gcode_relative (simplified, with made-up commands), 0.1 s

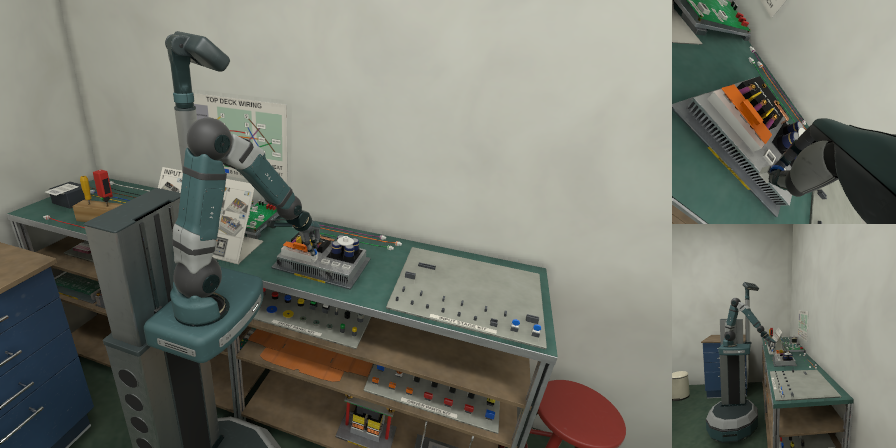R 198 422 128, 22 0 -98, 4 100 1, 0, tips 16 38 124, 16 55 126, 7 45 62. Base. Camera 676 -729 867, -29 84 -45, 94 35 4

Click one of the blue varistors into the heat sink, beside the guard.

G91 G1 X2.5 Y8.6 Z2.6 A0.3 B0.1 C-0.3 S0.4
